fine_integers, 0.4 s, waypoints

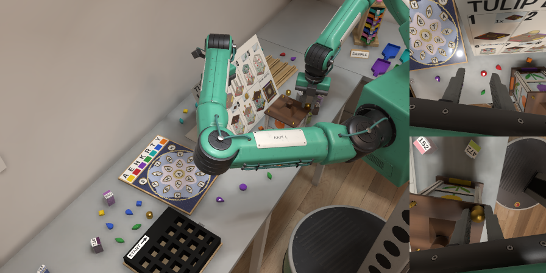R 363 93 178, 0 -1 -100, -80 -59 1, 22. L 503 396 261, -1 1 -100, 7 -100 -1, 40. Base. Camera -318 1025 1176, 56 -39 -73, -58 -82 -1
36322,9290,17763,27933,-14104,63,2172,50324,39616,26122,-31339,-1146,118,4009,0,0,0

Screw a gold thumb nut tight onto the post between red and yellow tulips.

36377,9293,17629,30478,-7033,78,3672,50314,39651,26145,-31341,-1147,112,4009,1,1,2
